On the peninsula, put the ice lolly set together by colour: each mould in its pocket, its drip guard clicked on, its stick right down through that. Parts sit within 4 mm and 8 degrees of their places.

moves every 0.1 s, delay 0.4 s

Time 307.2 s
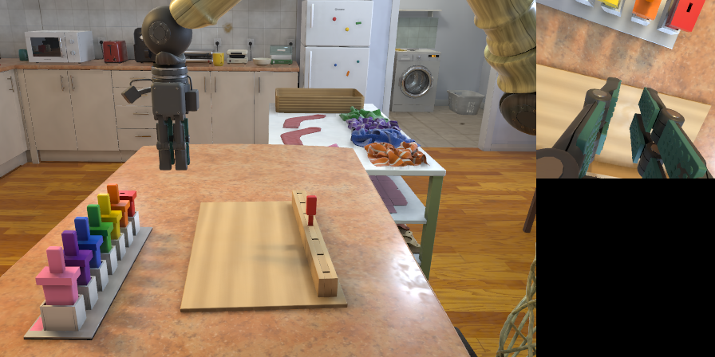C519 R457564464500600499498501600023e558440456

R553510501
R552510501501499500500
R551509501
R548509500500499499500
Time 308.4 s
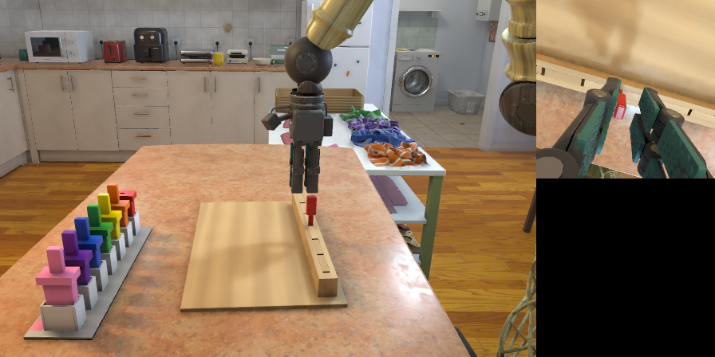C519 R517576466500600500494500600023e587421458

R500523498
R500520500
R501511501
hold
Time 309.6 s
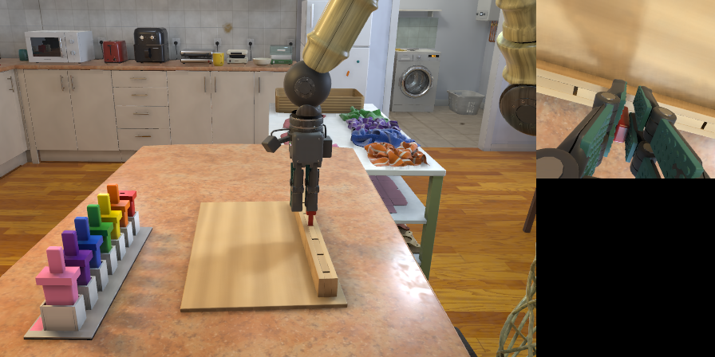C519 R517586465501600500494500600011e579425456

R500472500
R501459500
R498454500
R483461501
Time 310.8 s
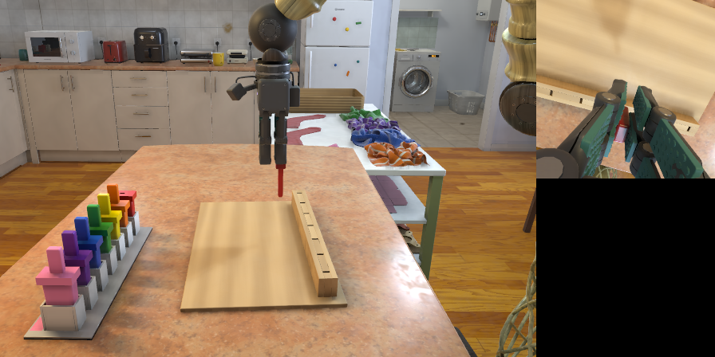C519 R498562467501600500494500600010e585422457

R449497506
R450496506
R450496505500501501500
R449497505
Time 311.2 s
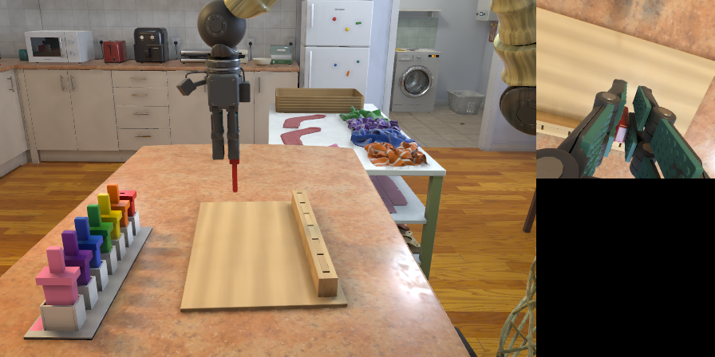C519 R476561469501600500496500600010e570430458

R449497505500501501500
R450497505
R451497505499501501500
R454497505
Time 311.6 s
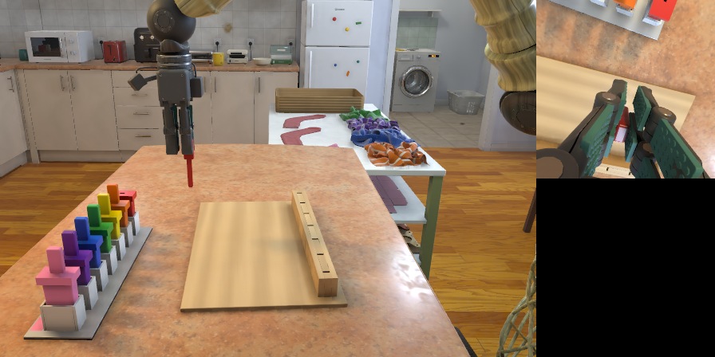C519 R456559471501600500497500600010e556440460

R458498504
R464500503500501501500
R472504502
R483509501
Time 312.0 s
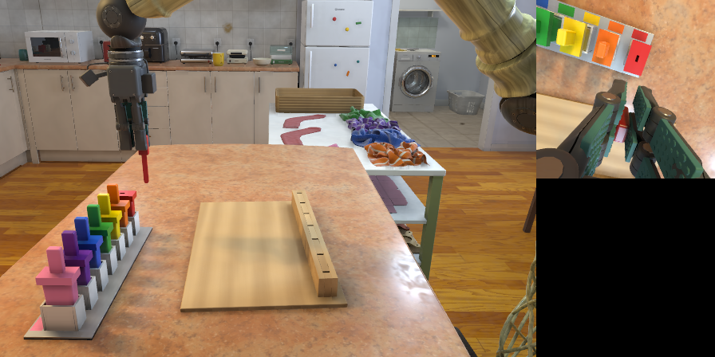C519 R430558474501600500499500600010e541454464

R493512500
R499507499
hold
R501499500
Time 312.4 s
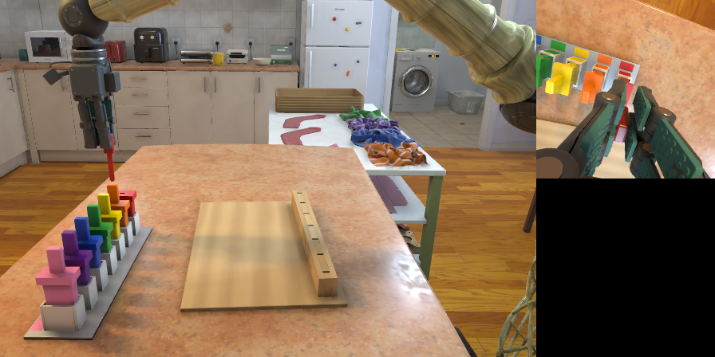C519 R414558476501600500500500600010e530468468

hold
hold
hold
R510501499e506493493
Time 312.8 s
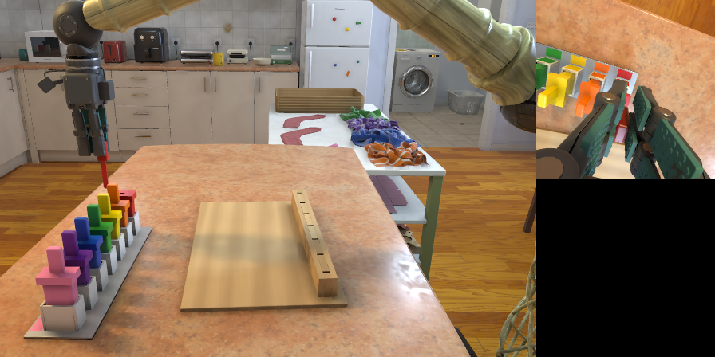C519 R412562476500600499500501600010e528471468

R518502499501500500500e510486490
R519501499
R516501499501500500500
R510504500
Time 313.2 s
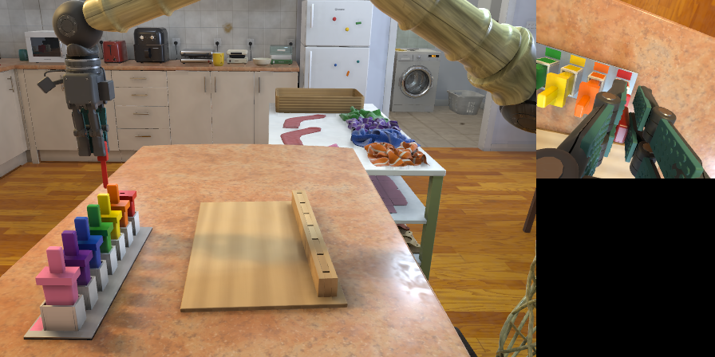C519 R412562476500600499500501600010e528471468

R503504500
R500505499
R501506499
R501504500
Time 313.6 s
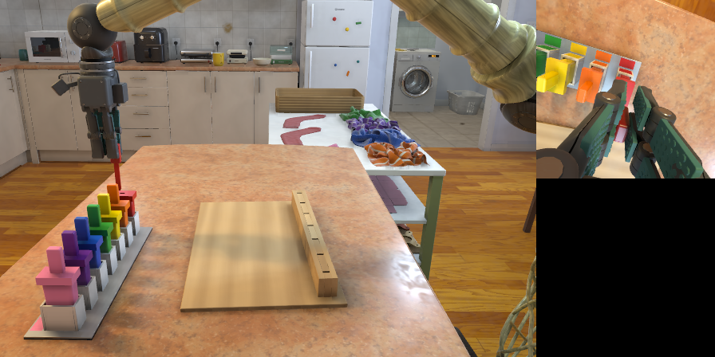C519 R418563476500600500500500600010e532465465

hold
hold
hold
R501511499
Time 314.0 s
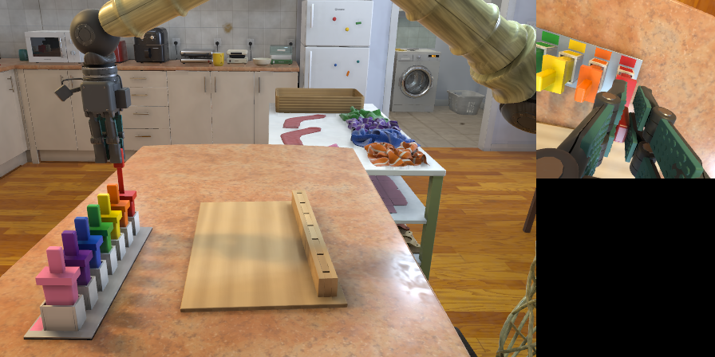C519 R420565476501600501500499600010e532465465

R501520499
R500526500
R500528500
R501526500
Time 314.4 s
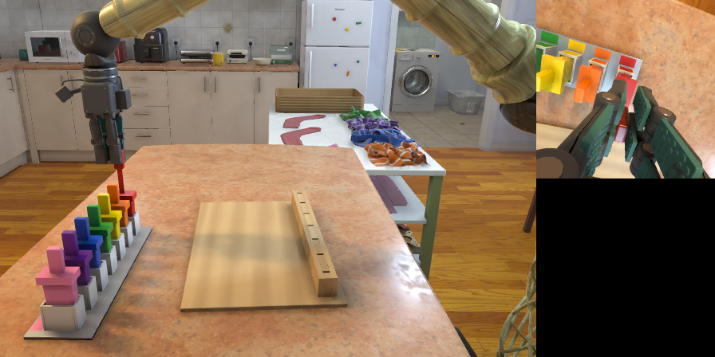C519 R420566476500600500500500600010e532466465

R501521500
R501513500
hold
hold
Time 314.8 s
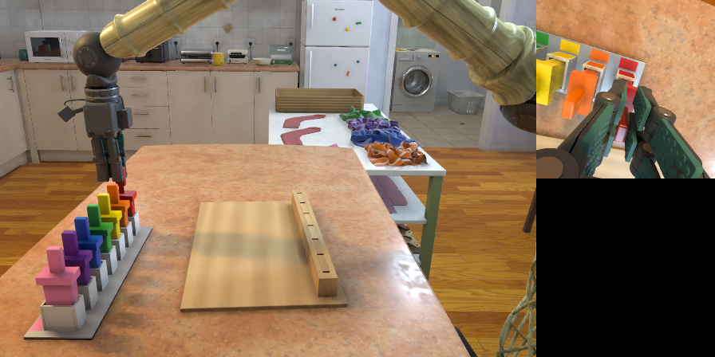C519 R420576476501600501500499600010e530469464

hold
R500503500
R500501500500500500512
hold
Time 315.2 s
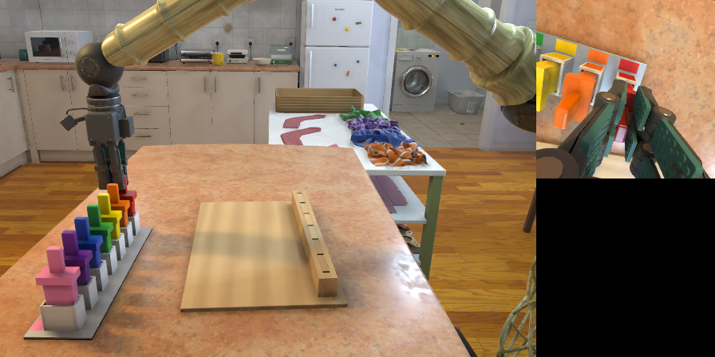C519 R420579476500600501500499600010e528471464

hold
R501498500
R501496500
R501486499
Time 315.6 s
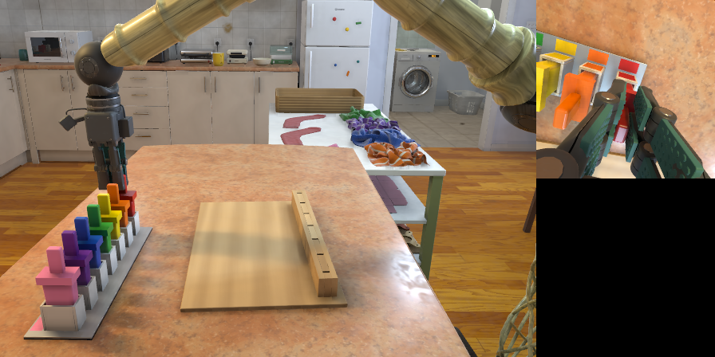C519 R420580476501600501500499600019e528471464

R501475499
R502463500
R505456502500500500537e512482499
R508456503e514480499
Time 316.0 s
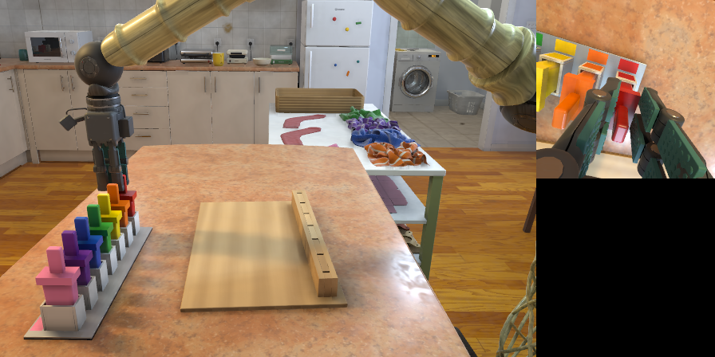C519 R420579476501600501500499600023e529471465

R512462504e515478502
R514470506
R514476507
R513483506
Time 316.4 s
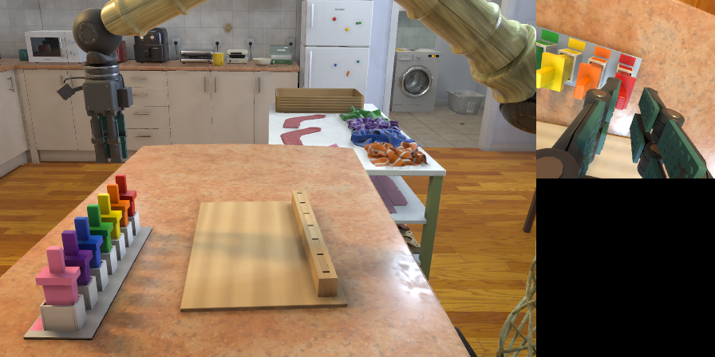C519 R421562477500600500500500600027e533464465

R511487504
R506493502
hold
hold
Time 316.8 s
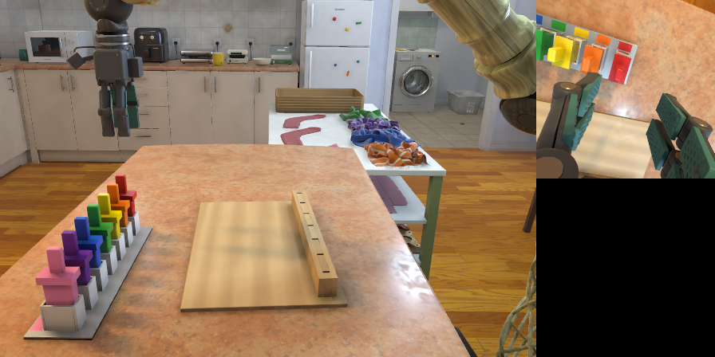C519 R426551479500600500500500600060e540455466

hold
hold
R502498500
hold
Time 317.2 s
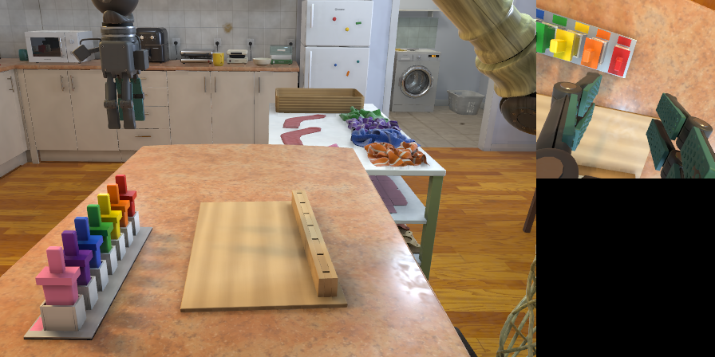C519 R428548480500600501500499600060e542452467

hold
hold
hold
hold
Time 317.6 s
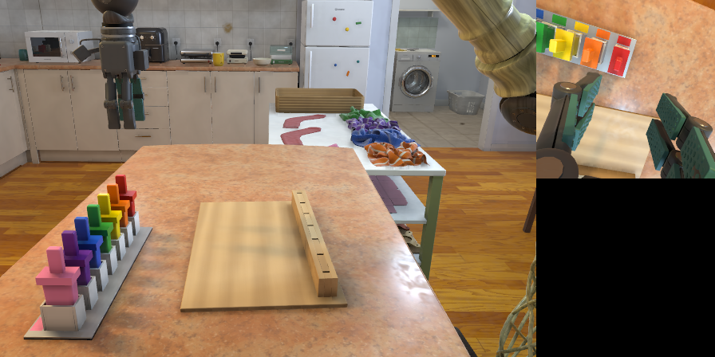C519 R429548480500600501500499600060e542452467

hold
hold
hold
hold
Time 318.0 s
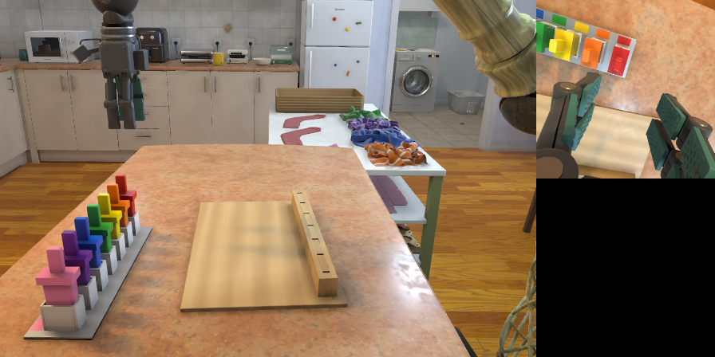C519 R428548480500600501500499600060e542452467

hold
hold
hold
hold
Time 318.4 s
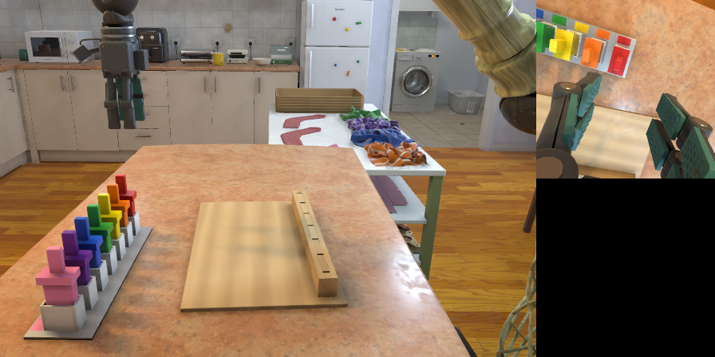C519 R429548480500600501500499600060e542452467

done
